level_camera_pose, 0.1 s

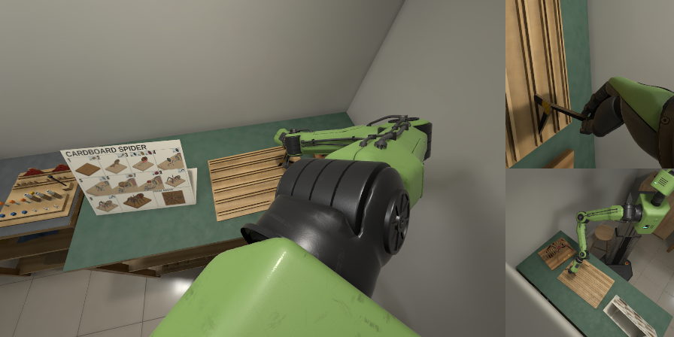R 160 674 547, 51 78 37, -69 12 71, 2, tips 16 36 124, 24 52 125, 6 54 125, -10 43 56. Base. Head -52 58. Camera 822, 0 85 53, 100 0 0
R540669387551578537431512571002t500500500i500500500m500500500r500500500 B500500500 E500500

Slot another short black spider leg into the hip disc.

R547669386559575529444512582000t503510497i498494497m500496498
